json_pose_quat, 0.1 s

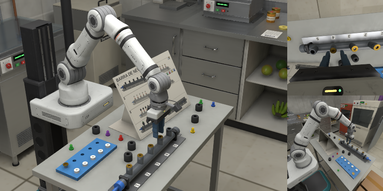R 621 -127 106, -1 0 -100, 0 -100 0, 34. Camera 1303 -1326 987, -47 75 -46, 85 53 -1
{"arm": {"position": [0.621, -0.127, 0.106], "rotation": [0.001, -1.000, -0.002, 0.003], "gripper": 0.034}}

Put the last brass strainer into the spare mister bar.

{"arm": {"position": [0.593, -0.159, 0.107], "rotation": [0.001, -1.000, -0.001, 0.002]}}
